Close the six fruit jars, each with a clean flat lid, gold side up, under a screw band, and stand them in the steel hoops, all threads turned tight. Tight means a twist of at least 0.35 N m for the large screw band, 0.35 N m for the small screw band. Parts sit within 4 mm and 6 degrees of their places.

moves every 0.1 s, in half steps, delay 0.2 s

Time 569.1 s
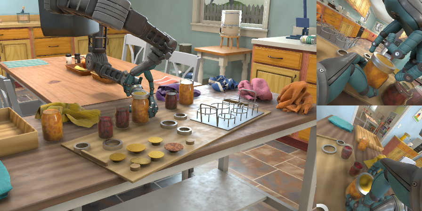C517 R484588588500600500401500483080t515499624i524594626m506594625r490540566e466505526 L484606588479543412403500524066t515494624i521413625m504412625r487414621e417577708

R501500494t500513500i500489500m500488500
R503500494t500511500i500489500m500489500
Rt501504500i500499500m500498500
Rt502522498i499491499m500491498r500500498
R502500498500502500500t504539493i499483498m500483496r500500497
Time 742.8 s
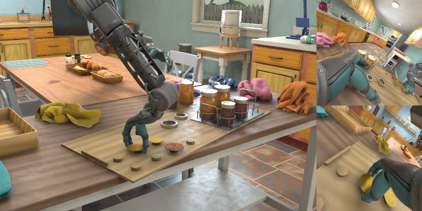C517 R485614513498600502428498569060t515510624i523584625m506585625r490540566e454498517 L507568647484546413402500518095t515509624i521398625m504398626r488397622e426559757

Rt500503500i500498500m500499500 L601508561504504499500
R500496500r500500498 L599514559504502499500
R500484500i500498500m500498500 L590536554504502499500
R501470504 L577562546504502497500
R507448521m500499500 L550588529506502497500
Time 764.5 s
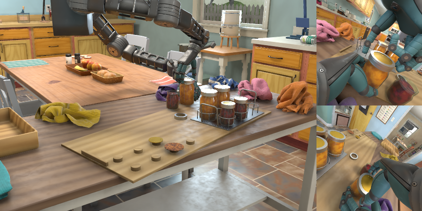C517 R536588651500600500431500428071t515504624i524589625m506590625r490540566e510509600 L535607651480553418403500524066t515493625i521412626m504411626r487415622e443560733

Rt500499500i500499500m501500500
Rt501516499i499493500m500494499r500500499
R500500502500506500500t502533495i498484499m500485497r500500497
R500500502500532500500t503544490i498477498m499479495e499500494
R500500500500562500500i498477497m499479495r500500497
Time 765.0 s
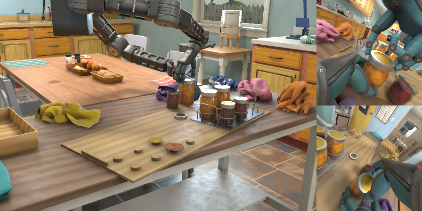C517 R536588651500600500430500429063t515509624i524586625m506586625r490540565e510509600 L535607651480553418403500524066t515493625i521412626m505411626r487415622e443560733

R500500500500588500500t503545488i498474496m500476494r500500497
R500500500500604500500e496514442
R500500500502610500500r500500497
R500502500502610502500e490508413
R500502498500610502500t504544488i497476496r500501497 Li499519498r501506499
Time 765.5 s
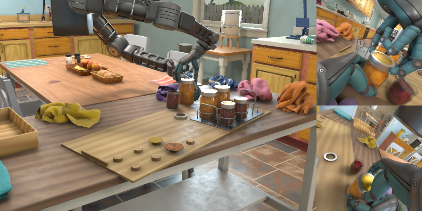C517 R536588651501600500400501502061t515509625i525585625m507585625r490540560e509512588 L535607651479553418403500524066t515493625i521412626m505411626r487415622e443560733

R498502498500612502500t504543489i497477497m499478495
R498502498500612500500t504540490i497479497m499479495r500501498e470494397
R498502498500610500500t504538492i498480498m499481496r500501499
R498502498502600502500t504533494i498483498m499483497r500501499e469478421
R497504496502588500500i498482498r500501499e478466444
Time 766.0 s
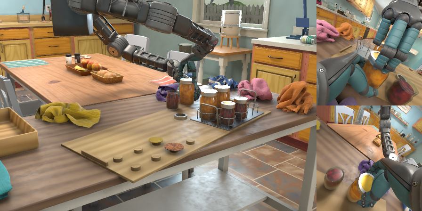C517 R536588651500600499451501587062t514509624i524585625m506585625r490542557e503512562 L535607651479553418403500524066t515493625i521412625m504412626r488415621e443560733

R497504496500578500500t505534494r500501499
R497504496500566500500t505537492i498480498m500481496
R497504496500558500500t505540491i498478497m500479495
R497504496498552500500t505541490
R497504496498552500500t505542490i498477497m500478495e490508485
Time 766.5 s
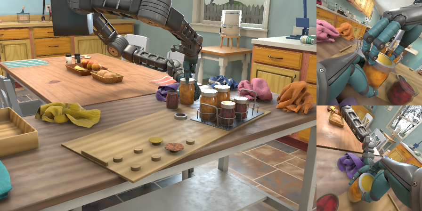C517 R536588651500600500519500598061t514509624i524585625m505586625r490543555e499503552 L535607651479553418403500524066t515493625i521412625m504412626r488415621e443560733

R495506497498556500500e483538482
R495506497498562500500t505541490e480556485
R498506498498564498500t505540490i498478497m500479495e481564493
R498506498498576498500e485572506
R499506496498592498500t507539491
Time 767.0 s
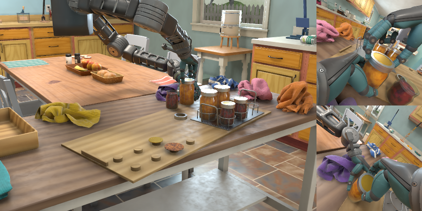C517 R536588651499600501572500570061t511510624i525585625m506586625r490543555e495513549 L535607651479553418403500524066t514493624i521412625m505411626r488415621e444560733

R501506496498598498500t514538492
R503504494496592499500t520530495i495483498m498480496 Lt505464493i499520498
R503504492496570501500t527524498i494488499m498485498 Lt506462492i498522498m499514498
R503504490496538501500t527521499i493490499m497487498 Lt509459491i498524497m499516497
R501504494496516501500t521513501i494492500m497490499
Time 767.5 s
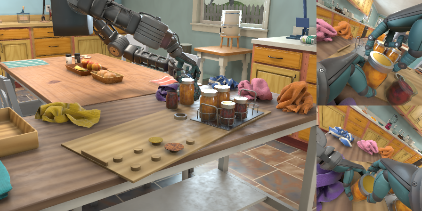C517 R536588651500600502600500508060t505510623i527584625m508586625r490543555e496525557 L535606651476553418404499527066t511492624i521411625m505410626r488413621e445559732

Rt521522498i494486499m497486498 Li499523498
Rt522533494i494479498m498482497r500500501 Lt509461493i499522498m499514498
Rt511517499i497489499m500492499 Lt504480499i499511500m500507500r500503500
Rt499500500i501500500m501502500r500500499 Lt499500500i499500500m500500501r500499500
Rt499498500i501503500m501504500r500500499 Lt500502500i500498500m500498500r500498500
Rt500496500i500504500m501506500 Lt500504500i500496500m500496500r500496500
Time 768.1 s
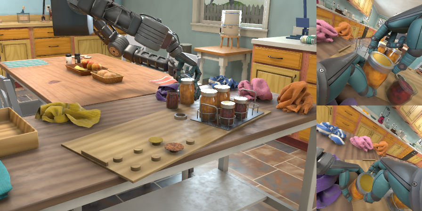C517 R536588650500600501600500506061t506509623i527586625m506584625r490543556e496526558 L535606651478553418403500526068t512494624i521411625m505410627r488413621e444559733

Rt503488500i499509500m501510500r500499503 Lt501512499i500490500m500490499r500490500
Rt506491500i497510500m501511500r500498506 Lt502511500i500490500m499490499
Rt507495501i497505500m500505500r500497507 Lt502506500i500496500m499497499
Ri498498500m500498500r500499506 Lt502500501i500502500m499502500
Rt503501500r500500505 Lm500503500
